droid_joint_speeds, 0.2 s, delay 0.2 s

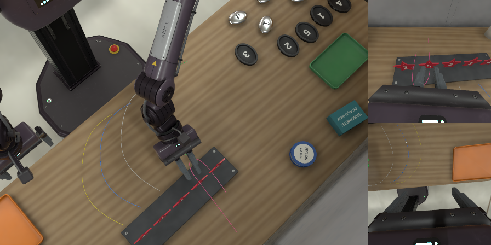R joints -14 129 22 121 -71 34 139, 400 -320 1055, 0 0 -100, 0 -100 0, 110. L joints 101 3 -126 79 -39 -28 -23, 666 -37 901, 74 -11 -66, -15 -99 0, 20. Torso joints 707. Base. Camera 811 -207 2038, -22 21 -95, 68 73 0

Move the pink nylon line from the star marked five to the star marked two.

[0.00, 0.00, 0.00, 0.00, 0.00, 0.00, 0.00, 0.00, -0.01, -0.01, 0.01, -0.01, -0.02, 0.00, 0.02, 0.81, 0.000, 0.000, 0.000, 0.00]
